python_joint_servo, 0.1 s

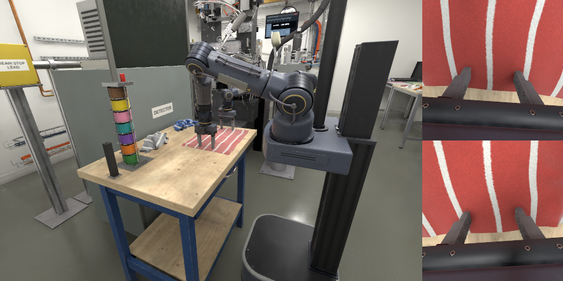R joints 51 75 63 95 -92 75 -47, 488 -266 833, 0 0 -100, 100 0 0, 70. L joints 4 66 26 93 -65 50 -27, 479 57 833, 0 0 -100, -100 0 0, 68. Torso joints 588. Base. Camera 20 907 1247, 42 -83 -37, -90 -44 -3
right.servo_j([0.891, 1.303, 1.098, 1.660, -1.605, 1.317, -0.824])
right.gripper.move(0.070)
left.servo_j([0.075, 1.157, 0.460, 1.618, -1.134, 0.868, -0.478])
left.gripper.move(0.068)
torso.move(0.588)
base.move(0.000, 0.000, 0.000)

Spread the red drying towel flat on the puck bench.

right.servo_j([0.892, 1.307, 1.095, 1.658, -1.607, 1.314, -0.824])
right.gripper.move(0.069)
left.servo_j([0.075, 1.161, 0.457, 1.617, -1.137, 0.863, -0.476])
left.gripper.move(0.073)
